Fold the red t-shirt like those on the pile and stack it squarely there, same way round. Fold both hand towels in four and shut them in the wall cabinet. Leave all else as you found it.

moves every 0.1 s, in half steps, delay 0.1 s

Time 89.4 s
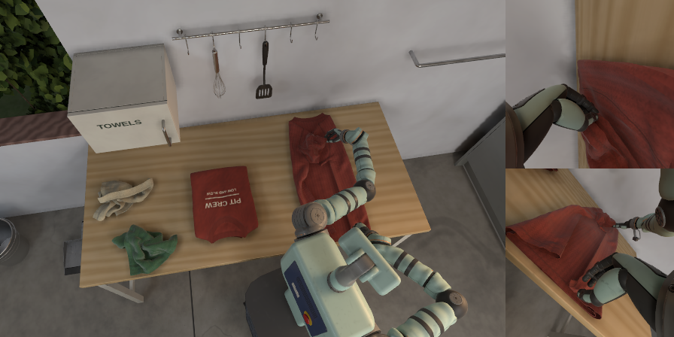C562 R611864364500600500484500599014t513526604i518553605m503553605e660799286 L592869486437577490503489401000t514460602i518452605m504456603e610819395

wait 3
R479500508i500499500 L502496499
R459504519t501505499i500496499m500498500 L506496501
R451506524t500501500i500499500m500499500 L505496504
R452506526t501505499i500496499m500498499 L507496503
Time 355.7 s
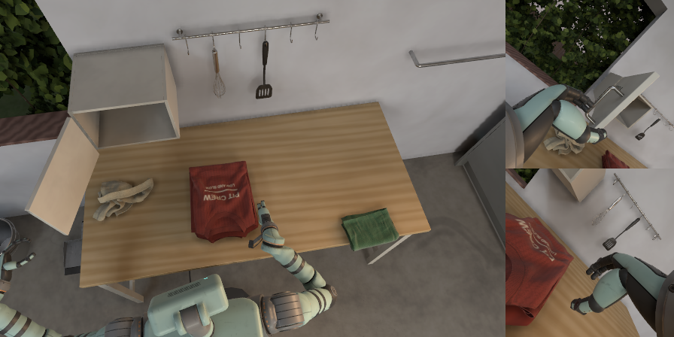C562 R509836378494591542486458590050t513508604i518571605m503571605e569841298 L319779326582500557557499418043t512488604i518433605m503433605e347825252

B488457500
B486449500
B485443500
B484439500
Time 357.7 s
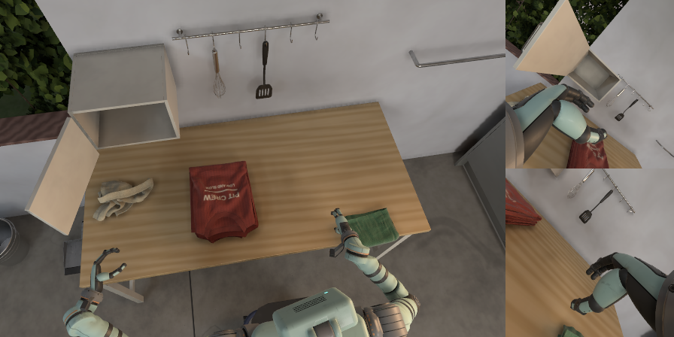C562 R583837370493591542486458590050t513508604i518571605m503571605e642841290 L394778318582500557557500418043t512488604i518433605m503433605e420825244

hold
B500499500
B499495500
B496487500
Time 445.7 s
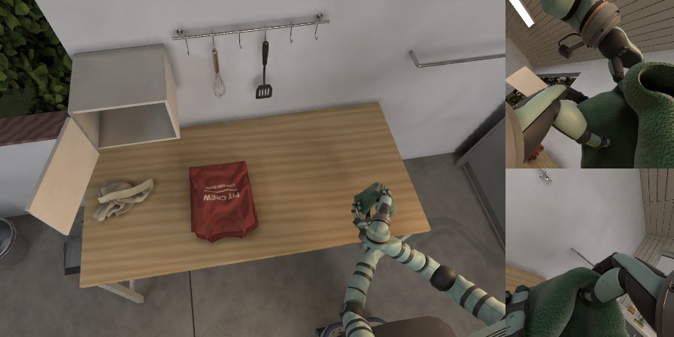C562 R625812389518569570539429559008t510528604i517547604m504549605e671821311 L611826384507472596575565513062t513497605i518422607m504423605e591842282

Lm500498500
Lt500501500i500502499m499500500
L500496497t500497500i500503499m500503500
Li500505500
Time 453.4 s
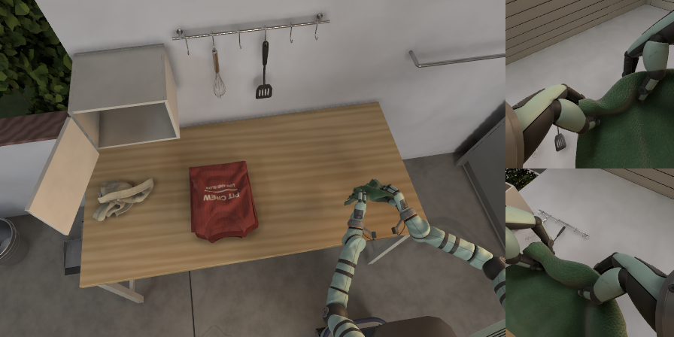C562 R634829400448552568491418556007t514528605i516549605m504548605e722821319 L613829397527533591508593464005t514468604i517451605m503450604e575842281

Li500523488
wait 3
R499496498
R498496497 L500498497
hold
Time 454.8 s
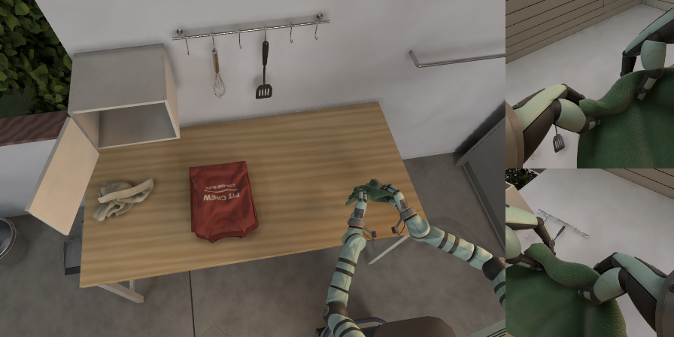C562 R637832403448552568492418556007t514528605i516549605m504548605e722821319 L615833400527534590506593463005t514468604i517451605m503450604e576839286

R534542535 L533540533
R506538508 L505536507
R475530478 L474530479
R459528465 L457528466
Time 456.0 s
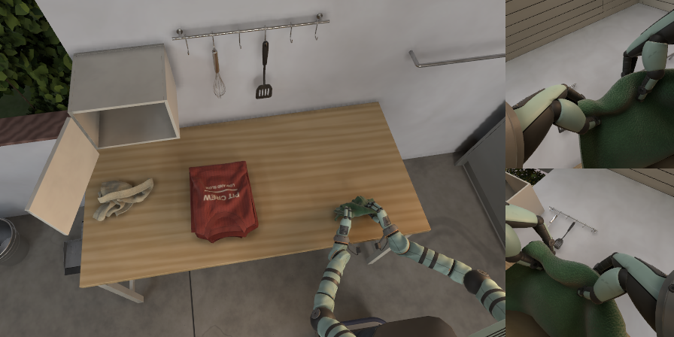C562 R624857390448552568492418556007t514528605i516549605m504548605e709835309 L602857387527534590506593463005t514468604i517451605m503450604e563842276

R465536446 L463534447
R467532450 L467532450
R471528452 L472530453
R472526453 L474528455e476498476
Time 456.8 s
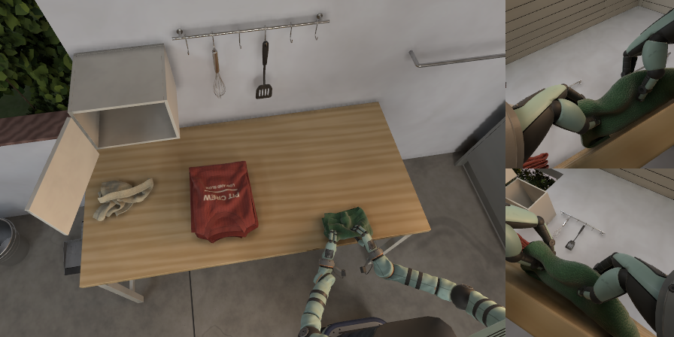C562 R610872370448553567491418557008t514528605i516549605m504548605e699844297 L588872366527534590506593463005t514468604i517451605m503450604e552844260

R494510463 L494510463
R498508465e501506487 L499510467
R502508467e505506489 L503506469
R505508469 L504506471
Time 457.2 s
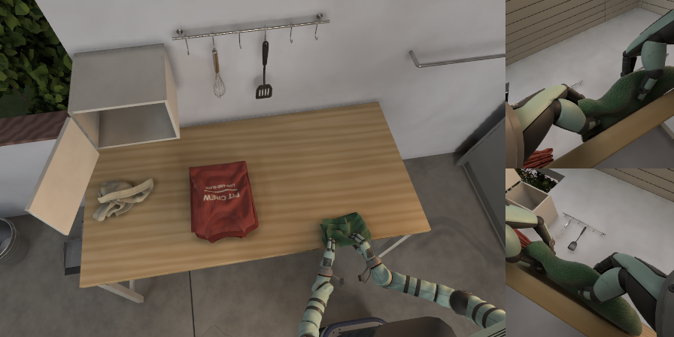C562 R608875361448553567491418557008t514528605i516548605m504548605e698847293 L587875358527534590506593463005t514468604i517451605m503450604e549845253

R505506472 L503506473
R505502482 L502504482
hold
hold
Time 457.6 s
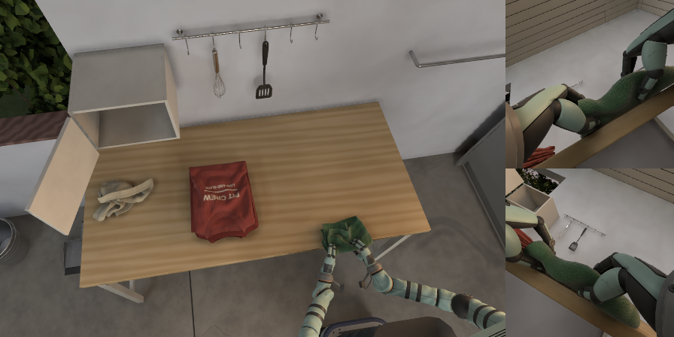C562 R609876357448553567491418557008t514528605i517548605m504549605e700848290 L587876353527534590506593463005t514468604i517451605m503450604e549845250

hold
R502498499
hold
L504496499
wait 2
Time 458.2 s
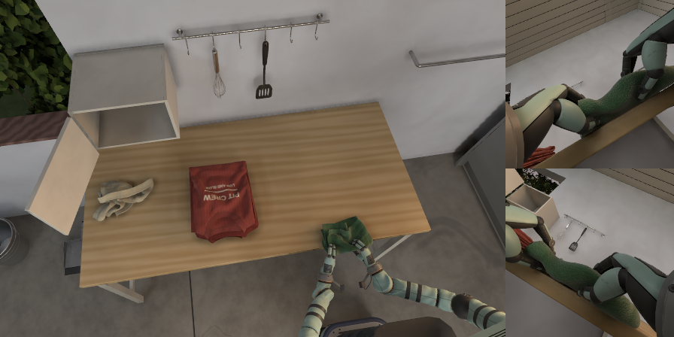C562 R609876356448553567491418557008t514528605i517548605m504549605e700848290 L587877353527534590506593463005t514468604i517451605m503450604e549845250

hold
R501498492503506498500
R503498483507510495500
R503498481508510494500
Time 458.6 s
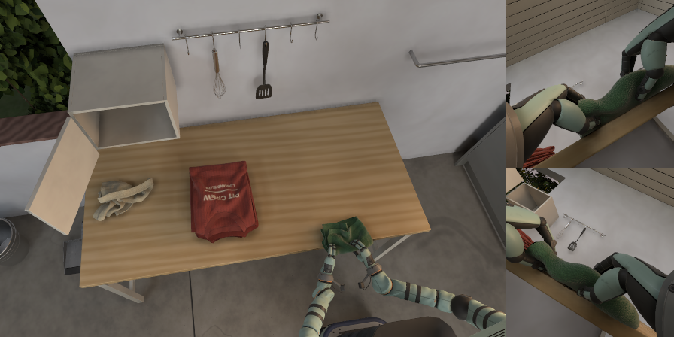C562 R609876355451552571491417555008t514528605i517548605m504549605e698849288 L587877353527534590506593463005t514468604i517451605m503450604e549845250

R502498482508510494500t504537479
R502498489505508497500t502530486i500482492m500492496
R502498496502506499500t500513496i501493498m499498499
R503498498502504499500t499498499i501504500m499505500
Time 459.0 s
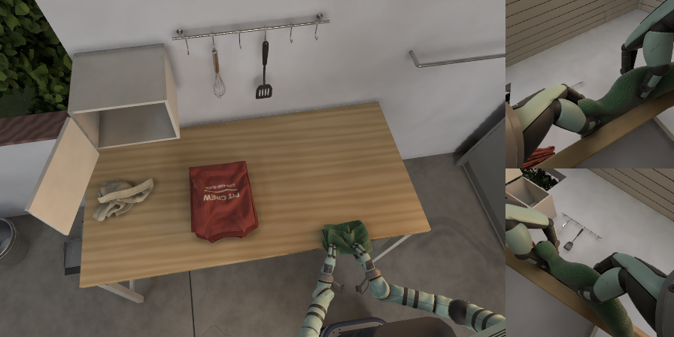C562 R609876353457550575492415552009t514528605i517549605m504549605e696850285 L587876353527534590506593463005t514468604i517451605m503450604e549845250

R502496496t498500500i500502500m499502501
R500496497502502499500t498495499i500507499m500507500
R502496499502502499500t498499499i500503499m500503500
R502496499502502499500t498493498i500508499m500508499
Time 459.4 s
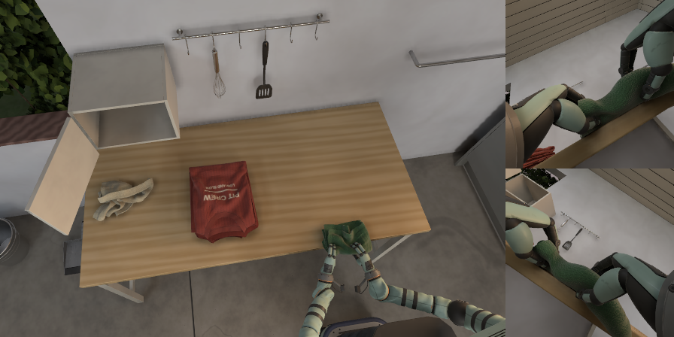C562 R609876353459550577492414551019t513523605i518555605m503555605e695850285 L587876353527534590506593463005t514468604i517451605m503450604e549845250

R502498496502502499500t498497499i500505500m500503500
R502498496502504499500t499491499i500507500m500506500
R500496497502504499500t500495500i500503500m500503500
R500496497502502499500t501492501i500507500m500508500
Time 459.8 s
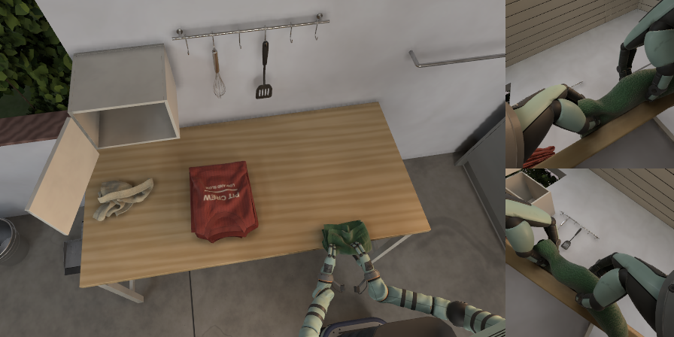C562 R609876353462549578492414550033t512516603i518562605m503561605e694850284 L587876353527534590506593463005t514468604i517451605m503450604e549845250

R506498498503502498500t501498501i500502500m500504500
R521498502505506497500t501494500i500507500m500508500
R535498505505510497500t500498500i500502500m500502500
R542496507505512497500t500493500i500507500m500507500
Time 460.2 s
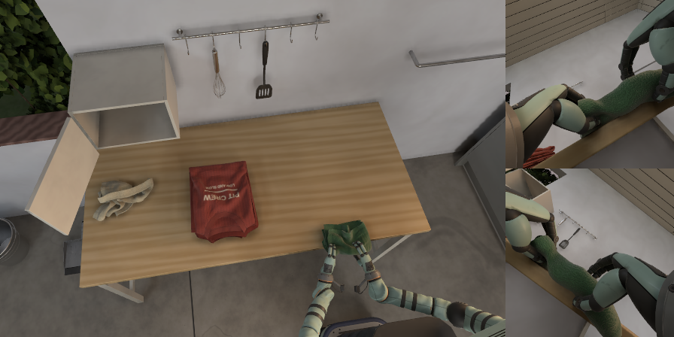C562 R613877353466548581492413548044t513511604i518568605m503568605e696851283 L587877353527534590506593463005t514468604i517451605m503450604e549845250

R540496509505512494500t500494500i500506500
R540498511
R537498515502502499500
R534496518
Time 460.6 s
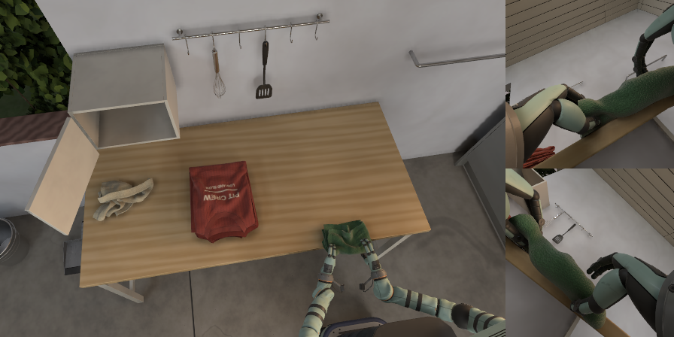C562 R621876356472547584492412547055t513506604i518573605m503573605e699852282 L587877353527534590506593463005t514468604i517451605m503450604e549845250

R533496516
R521496510
hold
hold
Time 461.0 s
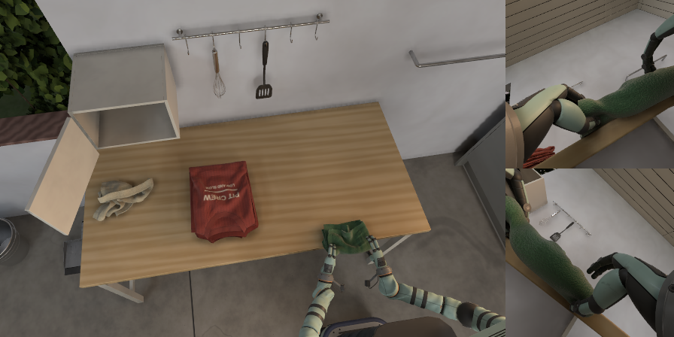C562 R626876359472547584492412546056t513505604i518574605m503573605e705851283 L587876353527534590506593463005t514468604i517451605m503450604e549845250

hold
R498498497504500502500t500502500i500497500m500498500
R493500497508500501500t500505500i500496500m500497500
R491500497510500500500t500506500m500499500
R492500496508500501500t501518499i500489500m500495500
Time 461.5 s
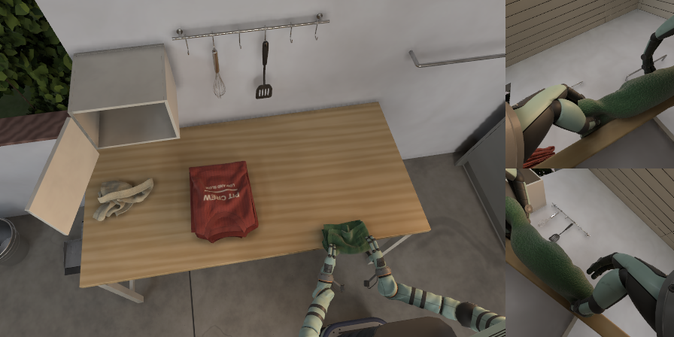C562 R625877358472543586493410543051t513507604i518571605m503571605e702851284 L587876353527534590506593463005t514468604i517451605m503450604e549845250

R496498498t500505500i500497500m500498500
Rt501514498i500490499m500494499
Rt499492500i500504500m501500500
Rt499494500i500501500m500498500
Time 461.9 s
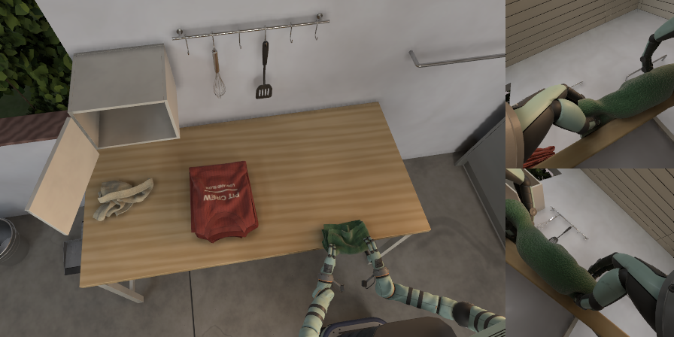C562 R624877358472540587493409540034t513519604i518563605m503567605e700851284 L587877353527534590506593463005t514468604i517451605m503450604e549845250

Rt499491502i500503501
Rt500500501i500497500m500498500
Rt500504500i500498500m500499500
Rt501517497i500491499m500496499
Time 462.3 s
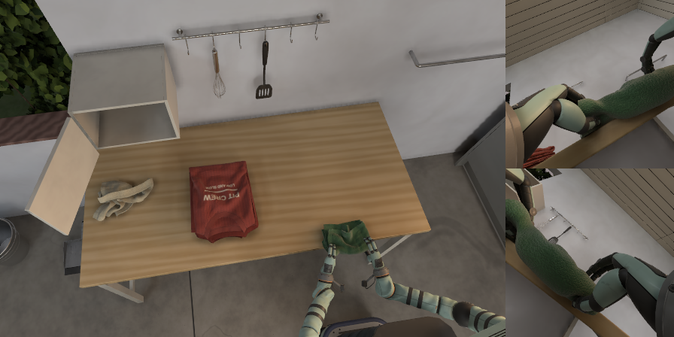C562 R624877358472541587493409540042t512511605i518565605m503566605e701851284 L587877353527534590506593463005t514468604i517451605m503450604e549845250

Rt500502499i500499500m500499500
Rt501513498i500491499m500495500
Ri500493499m500495500
Rt501512498i500492498
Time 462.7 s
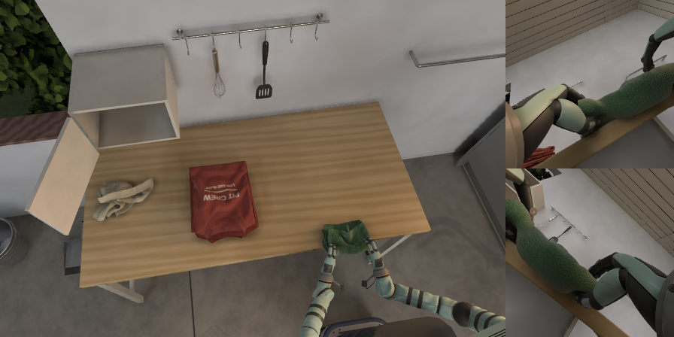C562 R624877358472541587493409540029t513520603i518560605m503564605e701851284 L587877353527534590506593463005t514468604i517451605m503450604e549845250

Rt501519494i499487496m500491498
Rt502520493i499486496m500491498
Rt502520491i499485495m500491497
Rt502522490i500483494m500491498
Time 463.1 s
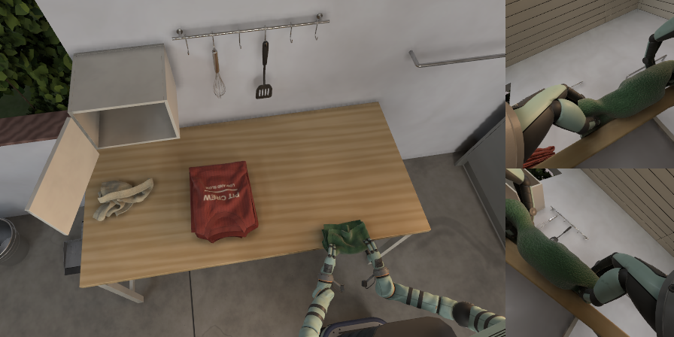C562 R624877358472541587493409540011t514530602i517553604m503555604e701851284 L587877353527534590506593463005t514468604i517451605m503450604e549845250

Rt502525488i500481493m500491497
Rt503525487i500480492m501491497
Rt503528485i499479491m501490496
Ri498478490m501490496
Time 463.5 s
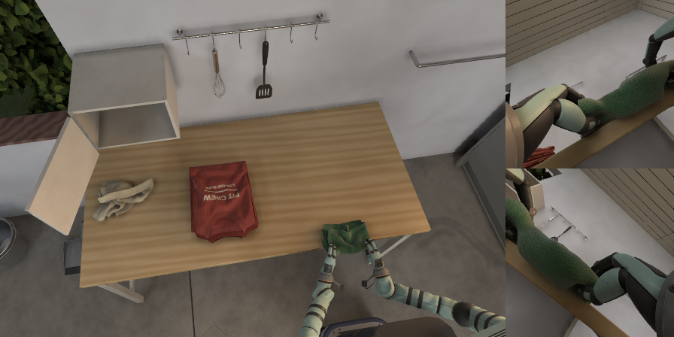C562 R624877358472541587493409540008t516531602i521551604m504553604e701851284 L587876353527534590506593463005t514468604i517451605m503450604e549845250

Rt502529484m500489496
Rt503529484
Ri500478490
Rt504530484i501477490
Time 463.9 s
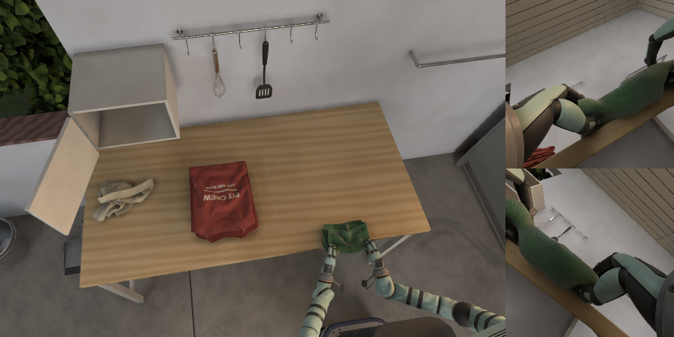C562 R624877358472541587493409540008t513531603i516551604m503552604e701851284 L587877353527534590506593463005t514468604i517451605m503450604e549845250

Rm500489496
hold
Rt503531483i499476489m500488496
Rm501488495
Rt504532482
Rt504533482i499476488
hold
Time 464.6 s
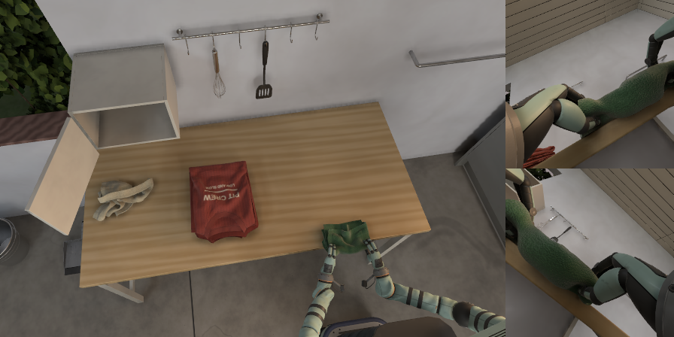C562 R624877358472541587493409540007t515530603i518550605m504551605e701851284 L587876353527534590506593463005t514468604i517451605m503450604e549845250

Rm501488495
hold
hold
R502498499
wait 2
R507482493492502499500 L503486493491494501500
R510468483482504495500 L505474487482490503500
R511462480479504495500e531506486 L506468481481490504500
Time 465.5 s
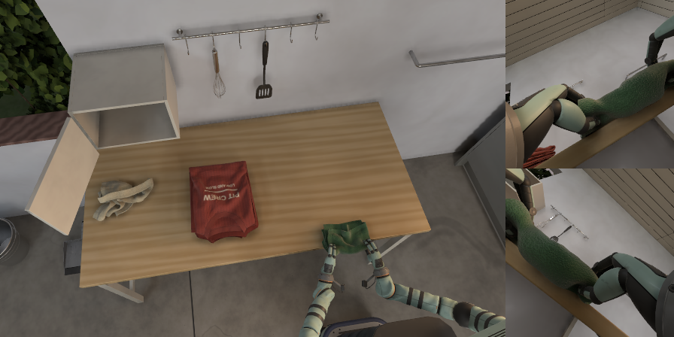C562 R624875357473545585493411545007t515530604i518550605m504551605e704852282 L587875353524539589507591459005t514468604i517451605m503450604e549846245

R510460479482504495500i498476488 L506468481481490504500t504466480
R510462479482502495500t503534481 L507470483480490502500
R508466477481500494500 L506472484480490502500e556528444
R507468475482502495500 L505466479480490502500e558524447
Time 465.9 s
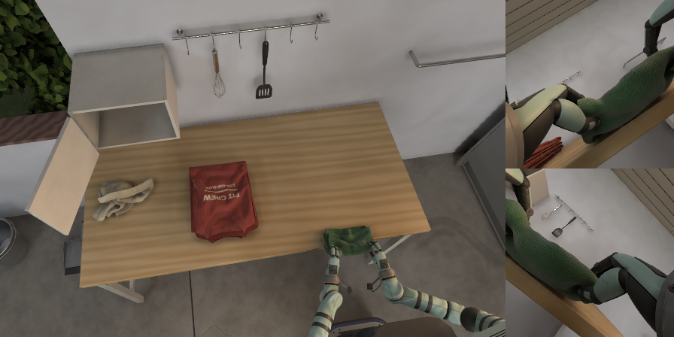C562 R626868353476557579491418556007t514530604i518549605m504550605e708853279 L588870349517551584508584447005t514468604i517451605m503450604e553849236

R506468474482502495500i499476488m500488495 L506460474481494501500e513504466
R504468475482502495500 L507460471481496501500e454478493
R503468476482502495500t504535480 L507466471477496502500e430466512
R504470475482502495500t504536480 L507468471475496503500e435466518
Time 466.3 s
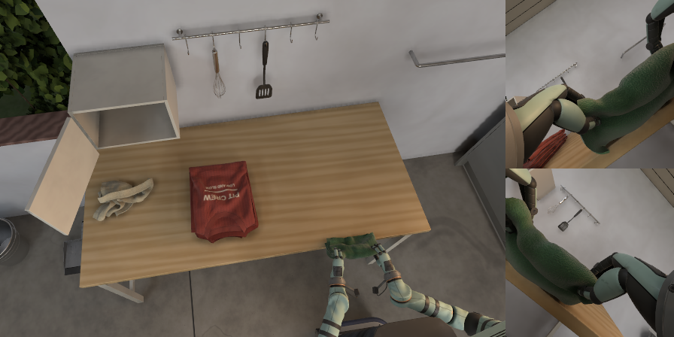C562 R627862348479568570489427567007t514529604i517548605m504549605e709854274 L589863344512563577510576436005t514468604i517451605m503450604e555849229

R506470474482502495500 L508468470477494502500e448470519
R506468474482502495500 L508464470477494502500e458474520
R506470477483502497500m500489495 L507466471480496502500
R504480485i499477488 L505480482487498502500
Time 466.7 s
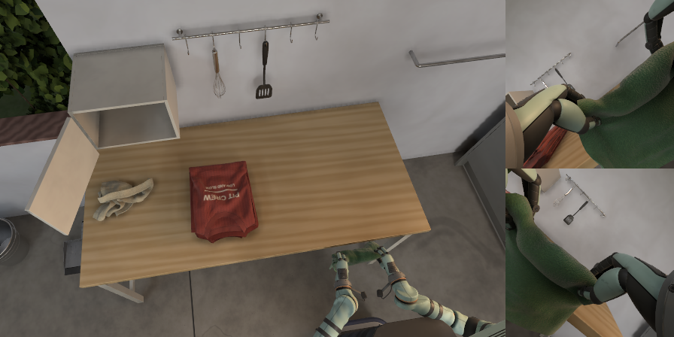C562 R628856341483579559487439578007t514528604i517548605m504548604e705856269 L590856336508577563513562422005t514469604i517452604m503451604e542842233

R503492493497500500500
Ri499477488 L502496499
Rt504537479
hold
